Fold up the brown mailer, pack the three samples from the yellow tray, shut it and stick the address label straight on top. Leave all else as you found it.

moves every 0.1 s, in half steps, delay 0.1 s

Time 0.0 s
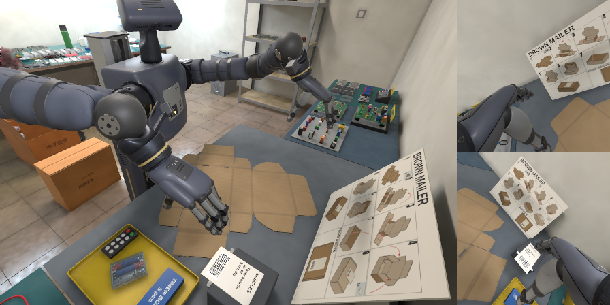C535 R486586320500600500597500474096t515488623i521606624m504606625r487607622l472604602e383530333 L564572397500600500403500526096t515512623i521394624m504394625r487393622l472396602e530554478

hold
R500496500 L500496500
R500488500e500488500 L500488500e500488500
R499478502e500476500 L499478502e500476500
R499466502e500464500 L499468502e502468501
R499458502e500458500 L499458502e500460500
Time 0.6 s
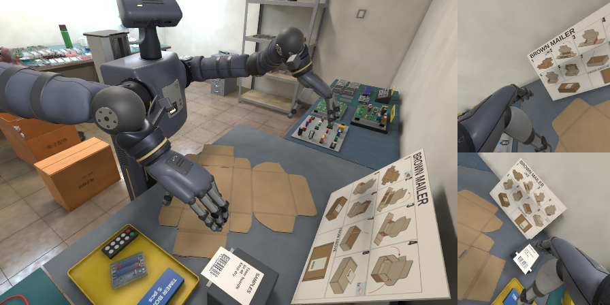C535 R486583320500600500597500474096t515488623i521606624m504606625r487607622l472604602e383527333 L564568397500600500403500526096t515512623i521394624m504394625r487393622l472396602e530551478

R500450500e500456500 L500448500e498452499
R500448500e500458500 L500448500e498452499
R500450500e500458500 L500452500e498454499
R500456500e500458500 L500456500e500458500
R500460500e500458500 L500458500e500458500
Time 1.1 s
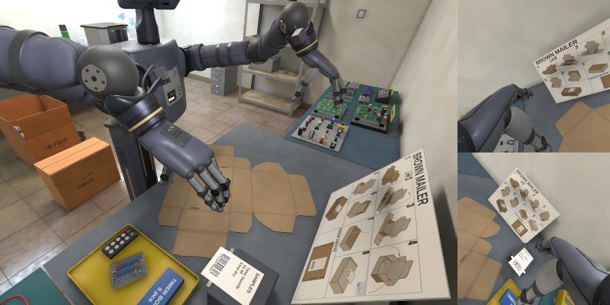C535 R486569320500600500597500474096t515488623i521606624m504606625r487607622l472604602e383515333 L564554397500600500403500526096t515512623i521394624m504394625r487393622l472396602e530539478

R500460500e500458500 L500460500e500458500
R500458500e500458500 L500458500e500458500
R500458500e500458500 L499458502e500458500
R499458502e500458500 L499458502e500460500
R499458502e500458500 L500460500e500460500
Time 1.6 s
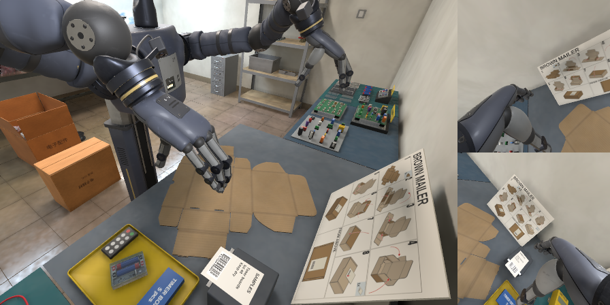C535 R486557320500600500597500474096t515488623i521606624m504606625r487607622l472604602e383504333 L564543397500600500403500526096t515512623i521394624m504394625r487393622l472396602e530527478

R500458500e500458500 L500458500e500458500
R500460500e500458500 L500460500e500460500
R500460500e500458500 L500458500e500458500
R500460500e500458500 L500460500e500458500
R502458501e500458500 L499458502e500458500
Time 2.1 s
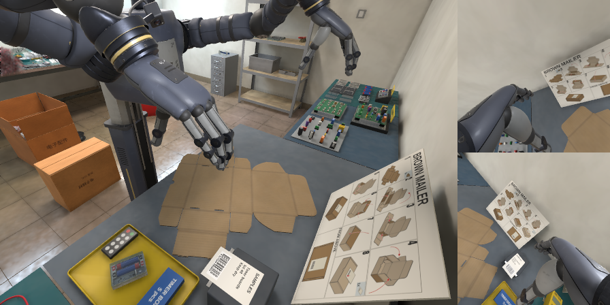C535 R486546320500600500597500474096t515488623i521606624m504606625r487607622l472604602e383492333 L564531397500600500403500526096t515512623i521394624m504394625r487393622l472396602e530515478

R502462501e500460500 L499462502e502462501
R499472502e501462498 L500472500e502468504
R499484502e500474500 L502484501e503480502
hold
hold
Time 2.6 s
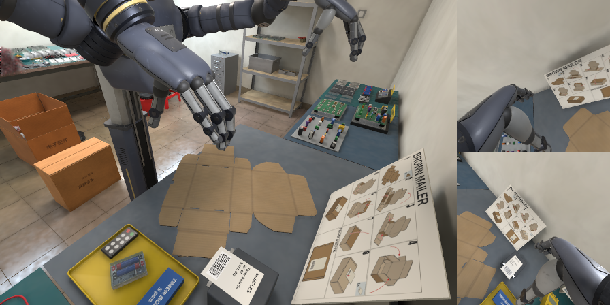C535 R486539320500600500597500474096t515488623i521606624m504606625r487607622l472604602e383482333 L564524397500600500403500526096t515512623i521394624m504394625r487393622l472396602e530506478

hold
hold
hold
B498500498
B488500489
B474501476
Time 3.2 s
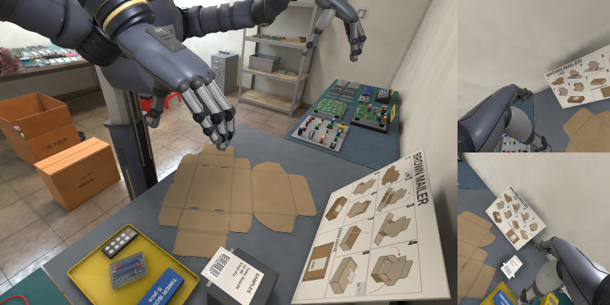C535 R486539320500600500597500474096t515488623i521606624m504606625r487607622l472604602e383482333 L564524397500600500403500526096t515512623i521394624m504394625r487393622l472396602e530506478

R488496500 L488494500 B466501468
B469501472
B482500484
R511502502
hold
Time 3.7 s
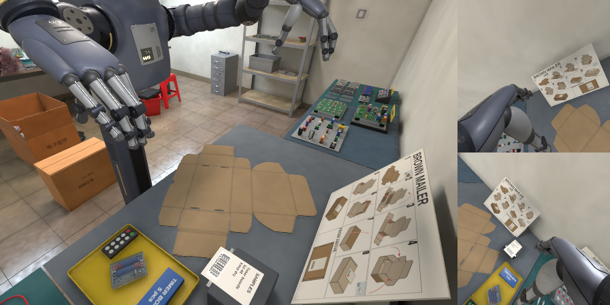C535 R457538319501600500594499466096t515488623i521606624m504606625r487607622l472604602e359482342 L541522388501600500406501535096t515512623i521394624m504394625r487393622l472396602e518506472

hold
hold
hold
R486494503
L499500502
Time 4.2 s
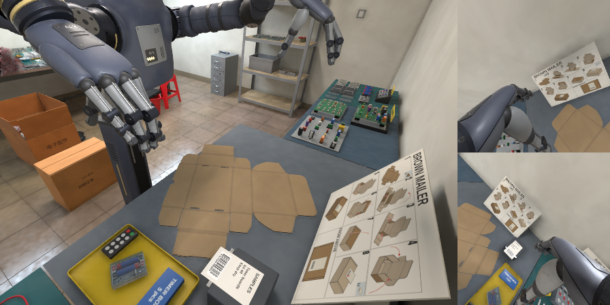C535 R461539319500600500594500466096t515488623i521606624m504606625r487607622l472604602e360482341 L545524389500600500406500534096t515512623i521394624m504394625r487393622l472396602e518506472

hold
hold
hold
Lm500503500
Li498500500m500520498r500513502l500503502
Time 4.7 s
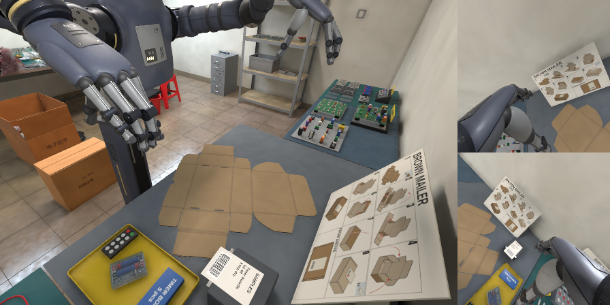C535 R461539319500600500594500466096t515488623i521606624m504606625r487607622l472604602e360482341 L546524389500600500406500534096t515512623i521394624m504394625r487393622l472396602e518506472

Li496500500m500547483r500540494l502524507
Li495500500m502555459r502561468l506556494
Lm502538455r503550450l507560465
Li498500500m502514468r502523457l504536454
Lr501505479l501508468
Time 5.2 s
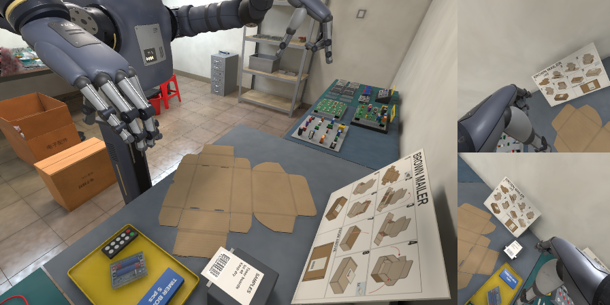C535 R461538319500600500594500466096t515488623i521606624m504606625r487607622l472604602e359482341 L545524389500600500406500534072t515512623i516395624m506454588r489456591l477453595e518506472

Ll500499486
Lr500500495l501499494
Rm500497500
Ri498500500m500480498r500487501l500497502 Lr500499497
Ri496500500m500453483r500460494l502476507
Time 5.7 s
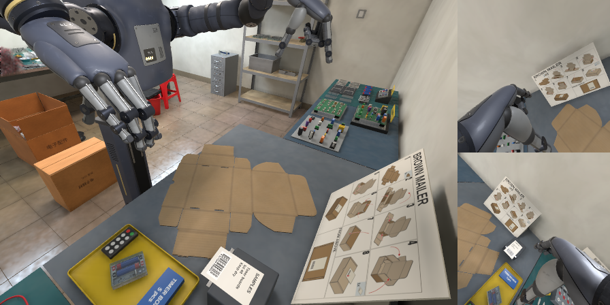C535 R461538319500600500594500466096t515488623i521606624m504606625r487607622l472604602e359482341 L545524389500600500406500534072t515512623i515394624m506456575r490461567l479461560e518506472

Ri495500500m502445459r502439468l506444494
Rm503462455r503450451l507440465
Ri498500500m502486468r502477458l504464454
Rr501496479l501492468
Rr500500494l500501486
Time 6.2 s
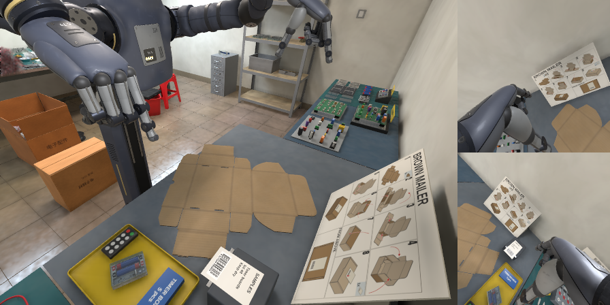C535 R461538319500600500594500466071t515488623i516604624m506544578r490540577l479538574e359482341 L545524389500600500406500534072t515512623i515394624m506456575r490460567l479461559e518506472

Rt500501500i500498500r500500494l501501494 Lt500498500i500501500
R505508503500494500500t500510501i500490501 L496514507500506500500t500490502i500509502
R514520507501486498500t500514501i500487501 L489534517498514499500t500487501i500512501
R524534511501478498500t500514499i500485494 L486558529497522498500t500487499i500515496
R532544516501470498500t500512493i500486487 L482580538497532498500t500489494i500512492
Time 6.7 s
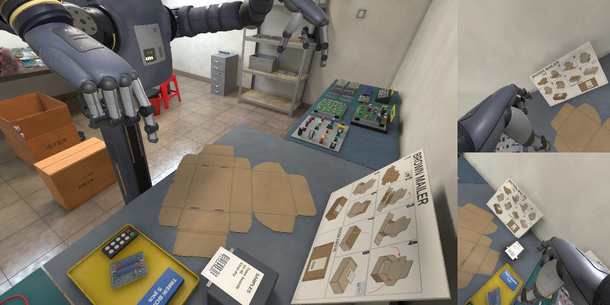C535 R462540320501600500596500471058t515497624i515596625m506544575r490540566l479539559e360484339 L544527390500600500408501539059t515504625i515403625m506456575r490460567l479461559e520509476

R537550520502464497500t500513485i500487484 L477590545497536498500t500489487i501514483
R537552520502464497500t501510485i500496493 L475592546497536498500t500489484
R536552519502464497500t500504491i500497495 L473592545496538499500t500495491i500503493e508564586
R534552518502464497500t499501498i500500499 L474592543497538501500t500498496i499499500
R537552517501464496500t500505500i501495498m500500498r500501498l500500499 L476590544498536499500t500495499i500503499m500500499r500500498l500500499
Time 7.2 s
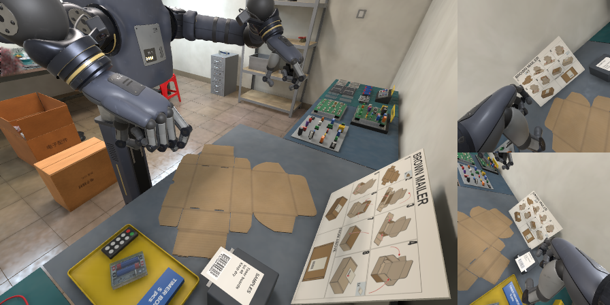C535 R472554325502600503600498503031t516515609i516579610m506544575r490540566l479539559e368499328 L538551402502600495426505567031t516486609i516422608m506456575r490460567l479461559e525529498

R537552517499464497500t500501500i500501500m500499500r500501500l500500501 L476592544497536498500t500499499i499500500m500501500r500500499l500501500
R536552519501464498500t501506499i501495499m500500498r500500499l500500499 L476592544496538499500t500495499i500504499m500500499r500500499l500500499
R536552519502464497500t500499498i500501499m500500501r500500501l500500501 L475590546496538499500t500500498i500500499m500500501r500500501l500500501
R536552519502464497500 L475590546497536498500i500500499
R536552519501464498500 L476592544497536498500e473532566
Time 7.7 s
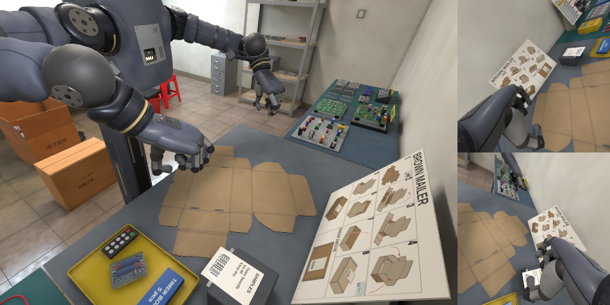C535 R482569329504600505593494537025t516519608i516575608m506544573r490540565l479539559e380519319 L531577414502600492454508588026t516482607i516425608m506456574r490460566l479461559e521545519

R537552517501464498500 L477592542497536498500e473524559
R538552518502464497500 L476592544497536498500m500500499
R538552518502464497500 L476592544496536499500
R536552519499464497500 L476592544496536499500
R537550517499464497500 L480596537497532498500
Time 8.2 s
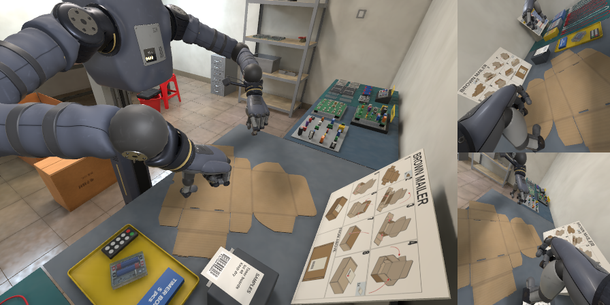C535 R492584335504600509574491566029t516517607i516577607m506544574r490540566l479539560e396541318 L523602426500599488487512598028t516483606i516423607m506456574r490460566l479461560e513552535

R537552517502464497500 L486600529498524499500
R537552517502464497500 L492588516498514499500
R537552517501464498500 L497566505
R536552519501464498500 L499538502501502498500
R536552519501464496500
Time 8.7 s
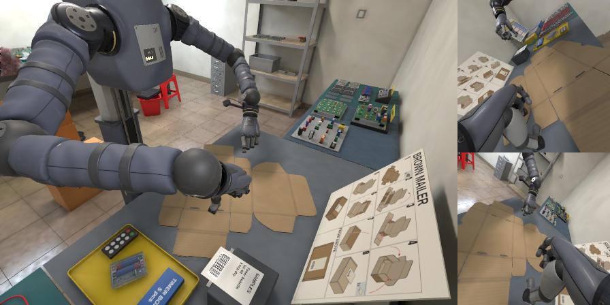C535 R502598340503599511547489588029t516517607i516577607m506544574r490540566l479539560e416555323 L520626432499599486506515599028t516483606i516423607m506456574r490460566l479461560e509559537

R537552517501464496500
R537554517501464498500
R534566518501468498500
R531582515499472497500
R518580509499482497500 L500500500
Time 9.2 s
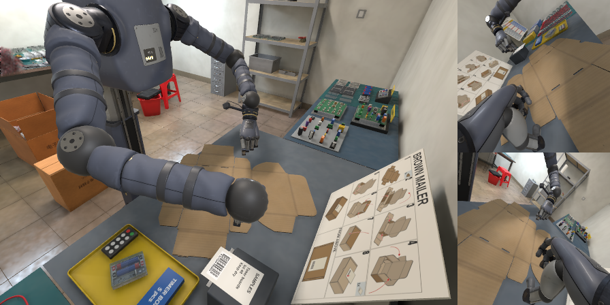C535 R512614345501599514514486598029t516517607i516577607m506544574r490540566l479539560e438561333 L520628432499599486506514599028t516483606i516423607m506456574r490460566l479461560e508560536

R506562502
R499538497
R498514499498500499500
hold
hold
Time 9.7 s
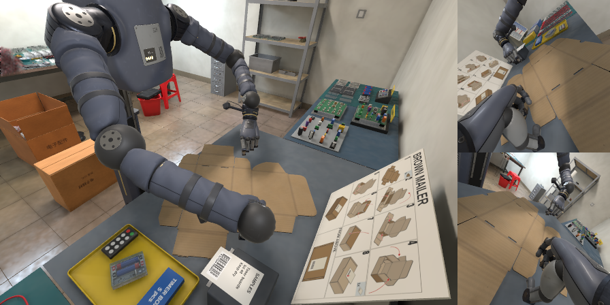C535 R515628346501599514506486599029t516517607i516577607m506544574r490540566l479539560e447564341 L520628432499599486506514599028t516483606i516423607m506456574r490460566l479461560e508560536

R499516504 L498518499
R498536511 L496536499e498510492
R498544513 L495544497
R500542512 L497542493
R498532513 L497532491
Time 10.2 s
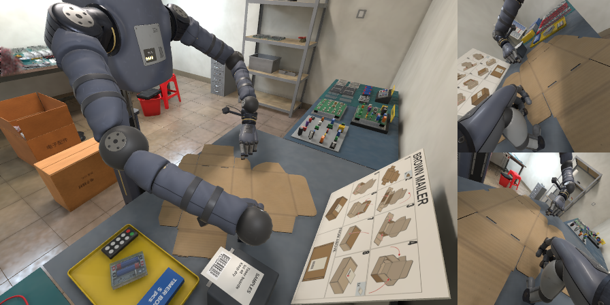C535 R514634348501599514506486599029t516517607i516577607m506544574r490540566l479539560e448566343 L519634432499599486506514599028t516483606i516423607m506456574r490460566l479461560e508562535

R499518516 L499516487
R501510517 L498508484
R501510517t501500500 L499508480
R501510513 L502508487t501501500
R501510510t501502500
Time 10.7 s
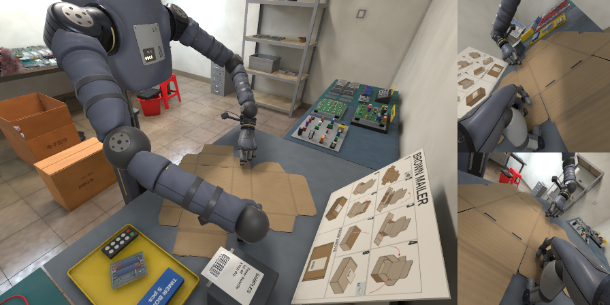C535 R514638351502599513506487599030t516515607i516577607m506544574r490540566l479539560e448568345 L519638429500599487506513599029t516484607i516423607m506456574r490460567l479461560e508565531

Lt500499500
Rt501503499 Lt500498500
hold
R499506509t501504499 L497504493t499497499
R501502510 L499500494
R500500514503502502500 L508500498497504501500
R498500521503506502500 L518500502497508501500t499497499
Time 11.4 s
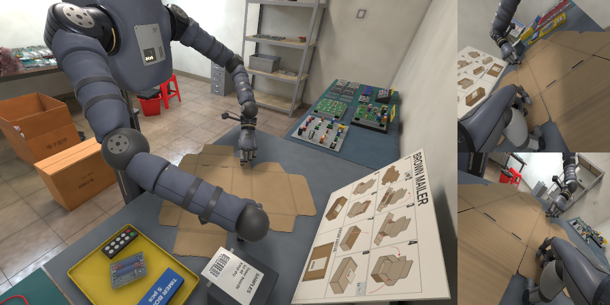C535 R515638351501599513506487599030t516515607i516577607m506544574r490540566l479539560e447568344 L519638428500599487506513599030t517485607i516423607m506456574r490460567l479461560e508565531

R500502529503510499500t500505498e473510490 L531500511497512501500t498496499
R501502534503514499500 L539500514497514501500
R499502538503516499500 L542500516497516501500t497496499
R500502540503516499500t499505498 L542500513497518501500
R498500539503516499500t498505497 L540500512497518501500
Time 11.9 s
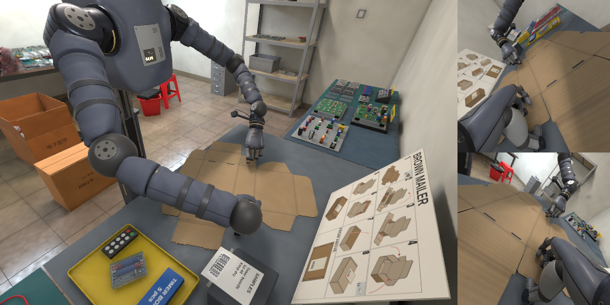C535 R514638356503599513517487598029t517516607i516577607m506544574r490540566l479539560e440571342 L527638433498599487517513598029t517484607i516423607m506456574r490460566l479461560e509564530

R500500540503516499500 L538500511497518501500t497496498
R499500542503516499500 L537500510500518500500
R500500543503516499500 L536500511500518500500
R499500545503516499500 L535500509497518501500t498496498
R499500545503516499500 L533500508497516501500
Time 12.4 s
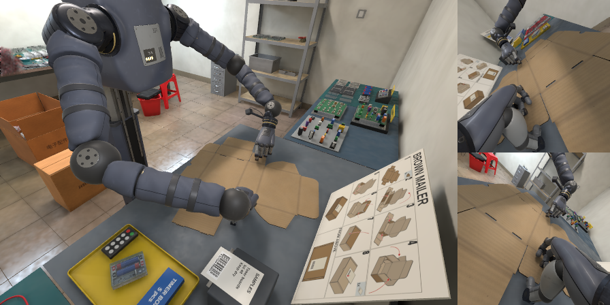C535 R513638364505599512532487594028t516517607i516577607m506544574r490540566l479539560e431574340 L538638438496599488532513594029t515484607i516423607m506456574r490460566l479461560e510565526

R501500539503512499500 L524500504499514502500t499496498e512494472
R501500532503508499500 L516500498499510502500
R502502523 L508502496497506501500t499496498
R502504516 L498504492
R503504514502500501500
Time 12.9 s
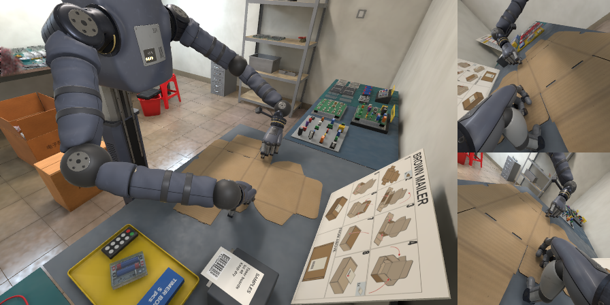C535 R512638370506599512542486590028t516517607i516577607m506544574r490540566l479539560e426576340 L545638441494599488541514590028t516483607i516423607m506456574r490460567l479461560e512564521

hold
hold
R506488516t500503498 L495488489
R507470519 L494470487t499497499
R511452524t500503498 L491452477
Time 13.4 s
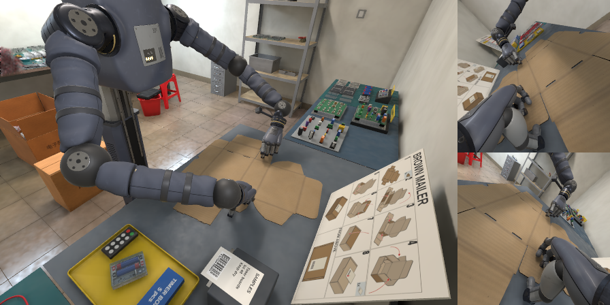C535 R512637370505599512542487590028t516517607i516577607m506544574r490540566l479539560e427576339 L545638441495599488541513590028t516483607i516423607m506456574r490460567l479461560e512564521

R512444532 L485444468
R518448545504498498500 L478448457496502502500
R521462555509498497500e518496505 L473460446492502504500t499495497
R527484561519498493500 L470484440483502511500t499496498
R527508561528500490500 L473506439474502514500
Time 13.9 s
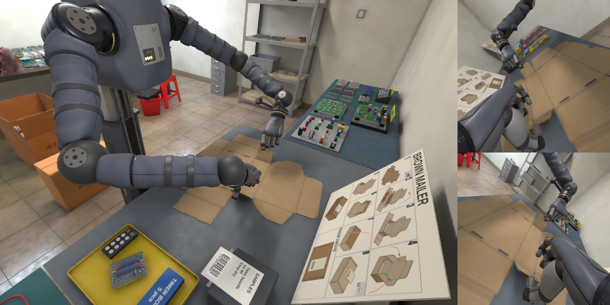C535 R516623377508599514542484590026t516519606i516577607m506544574r490540566l479539560e428572338 L542623434494599485541516590026t516481606i516423607m506456574r490460566l479461560e514559523

R524524551532500488500t500498501 L477522451470502516500t500502501
R518530538532500488500t501494502 L485530461467500517500t500506502
R518518531534500484500t501494501 L489520466466500516500t500505501e476542475
R510514525534500484500t500496501 L485514476467500514500t500504501
R506518523532500485500t500496501 L487518480468500515500t501503501
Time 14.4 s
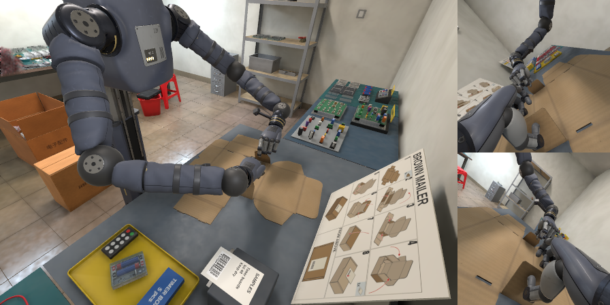C535 R522625391519589541538455581027t516519606i516577607m506544574r490540566l479539560e429581347 L536626421481589459538545581026t515481606i516423607m506456574r490460567l479461560e509570516

R508526520530500487500 L489526481470500516500t501503500
R507530514524500489500 L494530484478500512500t501502500
R504526508512500493500 L497526491487500506500
R498500499501500498500 L501500503498500499500
R493482488492498504500t500500499 L504482512508500496500
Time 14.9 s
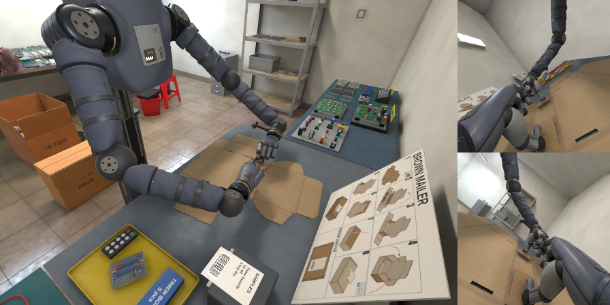C535 R524630395528575560532434568030t517515607i516577607m506544574r490540566l479539560e432587357 L534630416472575440531566568029t517484607i516423607m506456574r490460567l479461560e504577505

R487462465486498507500t501500499 L518462534516500494500
R469452449479500510500t500501499e463464437 L521452559520500492500t501500500e523458578
R444466451476500511500e443464434 L500466577523500491500
R423486461479500510500e429470444 L478486584523500491500t500499500
R410504477479500510500 L459502583521500490500
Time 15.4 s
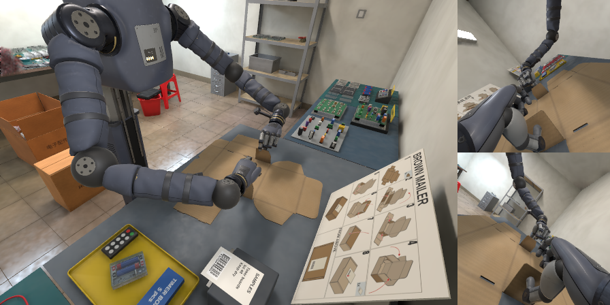C535 R517622386522585547536448578029t516517607i516577607m506544574r490540566l479539560e423581344 L536622428478585452536553577029t517484607i516423607m506456574r490460567l479461560e507570522

R407510489480500508500 L448510578518500490500
R406518505483500508500 L438518569517500492500
R406522515485500509500 L429522561517502492500
R407524520485500509500 L424524558519502493500e475470563
R409526522483500508500 L423526555519500493500e477468557
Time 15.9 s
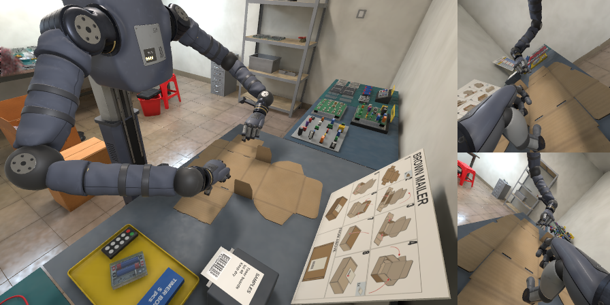C535 R491626383515594531540466585028t516517606i516577607m506544574r490540566l479539560e401574334 L521626449486594469540534585028t516483607i516423607m506456574r490460567l479461560e500564546

R410526524482498510500 L424526553517500492500e476470551
R411526525485498509500 L425528551517500492500
R425532523487500506500 L434532542513500494500
R445534519489500505500 L447534530511500495500
R472530517 L469530511
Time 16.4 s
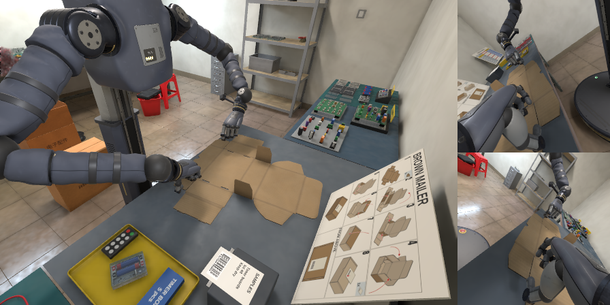C535 R467633389508598515541483589028t516517606i516577607m506544574r490540566l479539560e387565330 L501634464493599484541517589028t516483607i516423607m506456574r490460567l479461560e494556559

R497522515497500501500 L488522492
R509514515499500502500 L494514484
R511504517 L494504484
L494504487
Rt500501500
